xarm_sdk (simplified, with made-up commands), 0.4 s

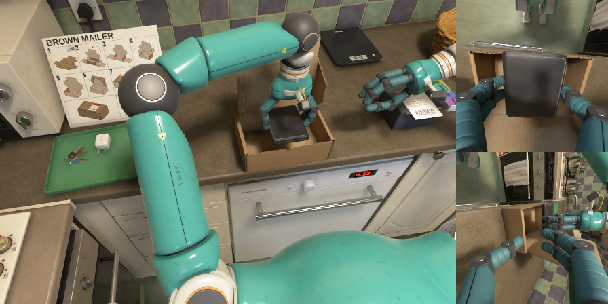R 447 -203 1105, -2 87 -50, -2 50 87, 27, tips 0 -22 145, 12 22 147, -12 22 147. L 452 -3 1071, 0 0 -100, -3 100 0, 81, tips 0 51 145, 12 -47 147, -12 -48 147. Base. Camera -45 183 1617, 62 -5 -79, -14 -99 -5
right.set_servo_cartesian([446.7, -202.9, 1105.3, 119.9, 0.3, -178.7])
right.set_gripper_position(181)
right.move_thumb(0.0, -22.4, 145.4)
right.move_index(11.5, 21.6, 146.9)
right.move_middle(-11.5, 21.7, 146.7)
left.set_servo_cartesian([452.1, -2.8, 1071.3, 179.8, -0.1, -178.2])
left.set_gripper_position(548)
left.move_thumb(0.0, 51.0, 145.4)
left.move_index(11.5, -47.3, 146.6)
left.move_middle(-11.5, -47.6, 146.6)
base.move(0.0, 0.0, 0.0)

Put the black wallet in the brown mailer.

right.set_servo_cartesian([446.9, -203.0, 1105.1, 119.9, 0.3, -178.7])
right.set_gripper_position(184)
right.move_thumb(0.0, -22.6, 145.4)
right.move_index(11.5, 21.3, 146.4)
right.move_middle(-11.5, 21.7, 146.8)
left.set_servo_cartesian([481.4, -5.0, 997.0, 179.7, 0.2, -178.1])
left.set_gripper_position(449)
left.move_thumb(0.0, 17.3, 140.6)
left.move_index(11.5, -20.0, 142.8)
left.move_middle(-11.5, -20.8, 142.9)
base.move(-0.2, 0.0, 0.0)
